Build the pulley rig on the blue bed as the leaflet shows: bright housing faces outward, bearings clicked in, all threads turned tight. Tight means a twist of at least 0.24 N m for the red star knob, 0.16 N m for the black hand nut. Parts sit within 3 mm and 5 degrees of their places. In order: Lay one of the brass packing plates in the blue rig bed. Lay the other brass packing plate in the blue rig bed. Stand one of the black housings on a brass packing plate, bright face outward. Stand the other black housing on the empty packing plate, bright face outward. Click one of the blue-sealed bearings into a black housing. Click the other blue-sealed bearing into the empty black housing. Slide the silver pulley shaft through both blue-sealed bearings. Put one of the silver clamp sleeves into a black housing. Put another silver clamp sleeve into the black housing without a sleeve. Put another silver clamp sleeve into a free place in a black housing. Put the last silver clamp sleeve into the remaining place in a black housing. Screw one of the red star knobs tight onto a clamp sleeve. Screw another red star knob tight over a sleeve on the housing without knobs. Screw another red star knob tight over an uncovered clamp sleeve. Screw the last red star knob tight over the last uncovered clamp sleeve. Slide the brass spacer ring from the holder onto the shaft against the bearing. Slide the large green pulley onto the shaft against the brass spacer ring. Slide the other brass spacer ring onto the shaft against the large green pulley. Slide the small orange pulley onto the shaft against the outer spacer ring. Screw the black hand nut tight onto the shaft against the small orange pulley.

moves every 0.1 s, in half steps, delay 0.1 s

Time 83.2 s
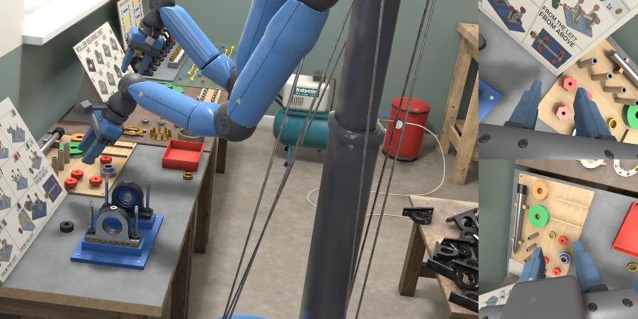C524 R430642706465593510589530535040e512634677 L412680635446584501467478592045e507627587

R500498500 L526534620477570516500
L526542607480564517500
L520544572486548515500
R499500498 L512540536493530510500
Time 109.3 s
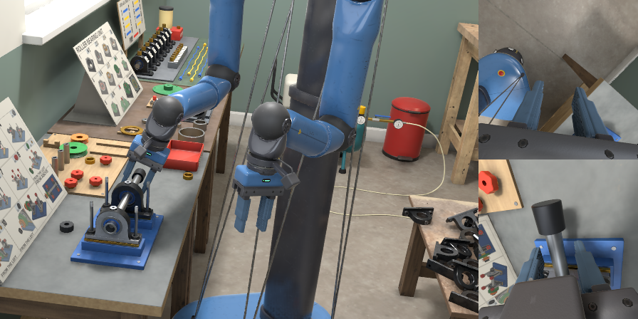C524 R446692622465594502593535492044e499635694 L518667535492599489410488458040e567636603

R503498545
R501500519
hold
R500500497
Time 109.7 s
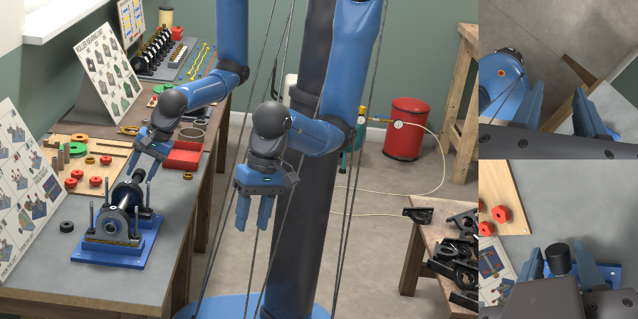C524 R447692633465594502593535492044e504633703 L518667535492599489410488458040e567636603

R500498497500500500460
R500498500500500500460
R500500503500500500460
hold
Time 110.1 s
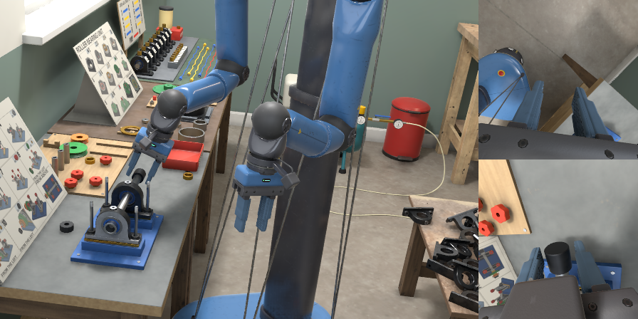C524 R447692633465594502593535492044e504633702 L518667535492599489410488458040e567636603

R500500500500500500468
hold
R499500496
R499500488
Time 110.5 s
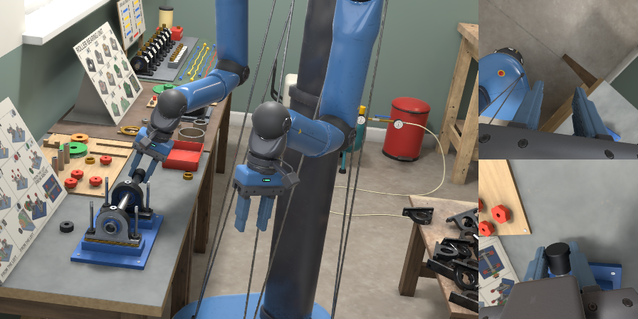C524 R447692633465594502593535492031e504633703 L518667535492599489410488458040e567636603

R499500486
hold
hold
R499500496
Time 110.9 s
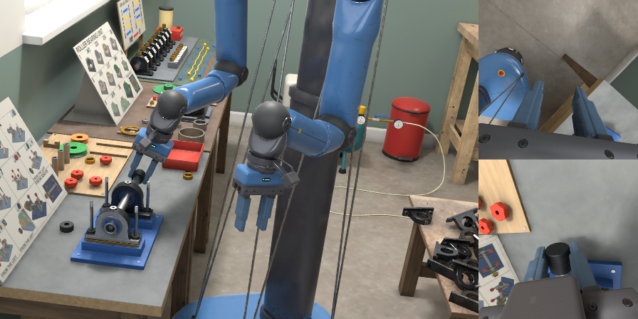C524 R447692632465594502593535492031e503633701 L518667535492599489410488458040e567636603

hold
R500500490
R499500481
R497500465
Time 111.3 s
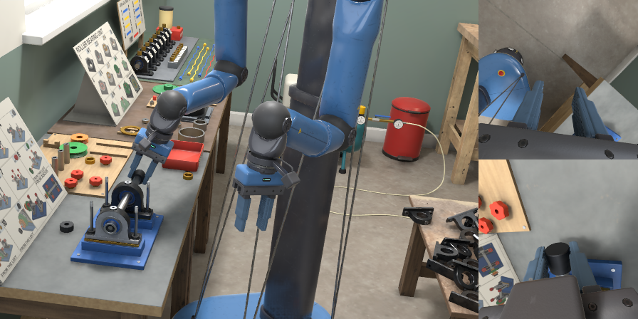C524 R446692631465594502593535492031e503633701 L518667535492599489410488458040e567636603

R497500448
R496500436
R496500436
R497500448
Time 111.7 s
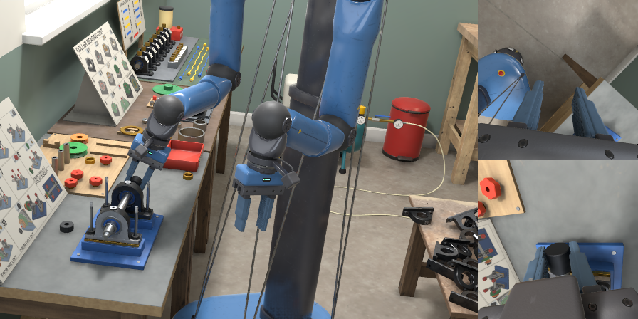C524 R446692620465594503593535492031e498635693 L518667535492599489410488458040e567636603

R498500467
R499500481
R501500487
R501500492497498500513
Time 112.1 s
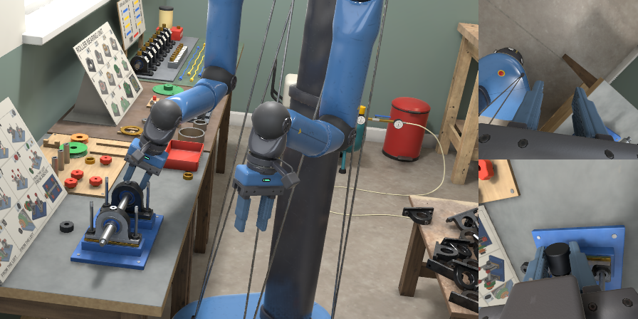C524 R445692613465594503593535492031e495636686 L518667535492599489410488458040e567636603

hold
hold
hold
R500500500500500500500
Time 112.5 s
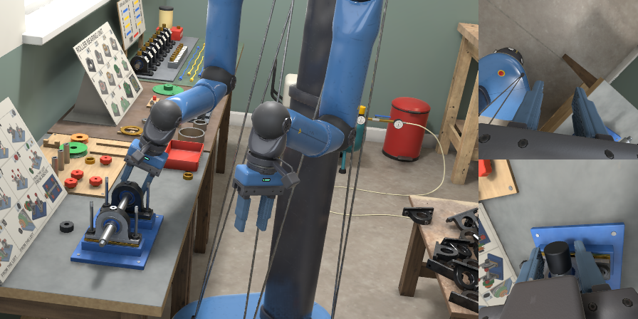C524 R445692612465594502593535492044e495636685 L518667535492599489410488458040e567636603

hold
hold
hold
hold
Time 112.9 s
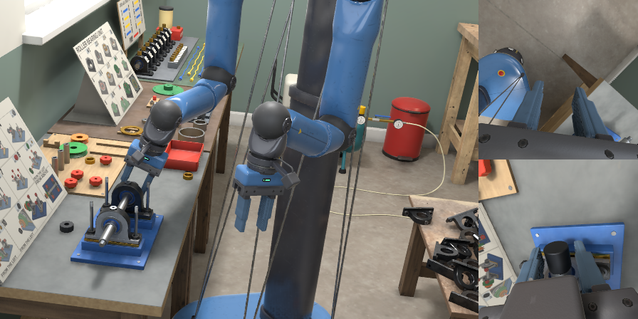C524 R445692612465594502593535492044e495636685 L518667535492599489410488458040e567636603

hold
R500500503
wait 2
R500500500
hold
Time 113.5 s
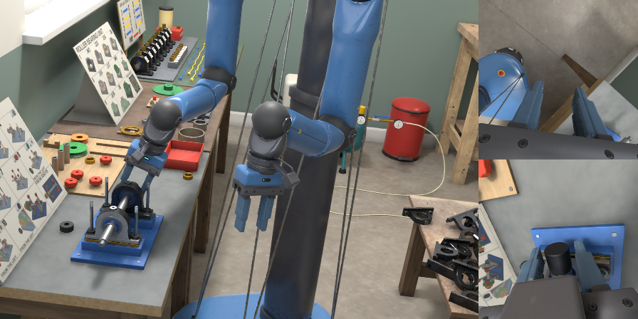C524 R445693612465594502593535492044e495636685 L518667535492599489410488458040e567636603

R502498499
R506484498
R508468504500502500500
R493448525500510500500
R470434547502522499500
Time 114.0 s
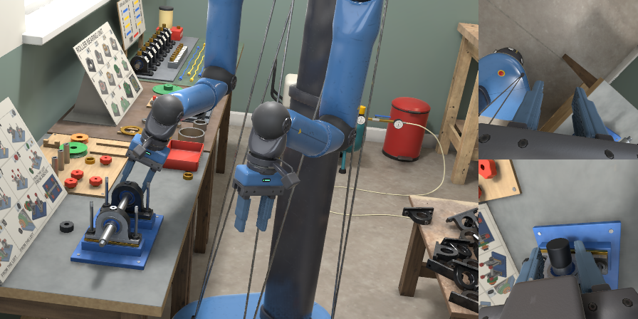C524 R446688613466594503593535491044e495636686 L518667535492599489410488458040e567636603

R438442568505530494500
R413458581505530486489
R402470576500512476500
R402474569495490466500
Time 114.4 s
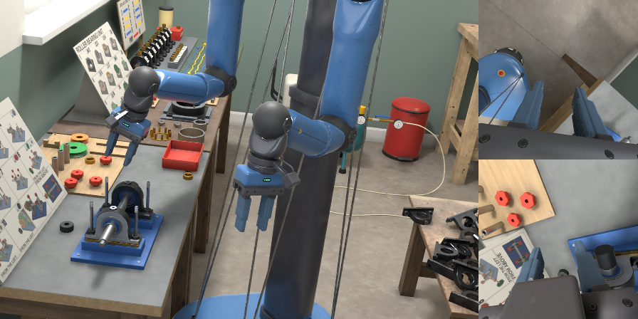C524 R431676629475596510592527473044e495636685 L518667535492599489410488458040e567636603

R396476561488480467500
R388482557479480471500
R380492546471480477500
R378504532467478485500
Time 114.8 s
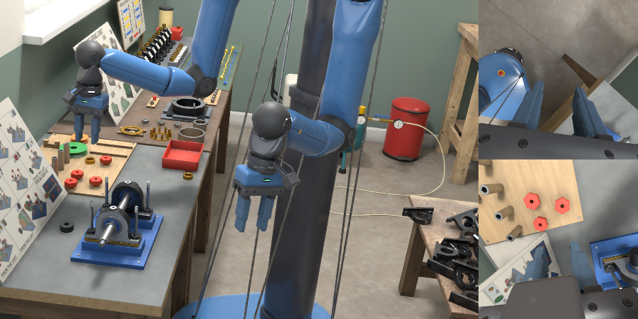C524 R408672642498600496599501485033e482635677 L518667535492599489410488458040e567636603

R389534511464472494500
R411564493463466500500
R447568489469468505500
R480556490479474508500
